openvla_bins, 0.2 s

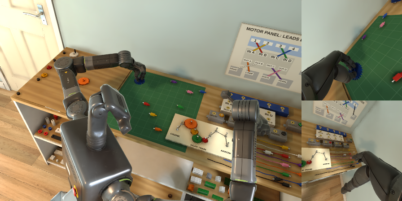R 361 123 922, -4 69 72, 87 -33 37, 96, tips 15 -12 123, 21 106 124, 4 106 125, -13 107 122, -28 104 102. L -67 -130 1455, -5 69 72, -62 55 -56, 9, tips 15 -34 124, 23 -58 125, 6 -59 125, -10 -42 56, -22 -42 51. Base. Camera 1058, 4 -69 -72

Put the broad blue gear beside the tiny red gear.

128 128 128 128 128 128 255 128 128 128 128 128 128 128 128 128 128 128 128 128 128 128 158 147 111 126 143 143 0 128 128 128 128 128 128 128 128 128 128 128 128 128 128 128 128 128 128
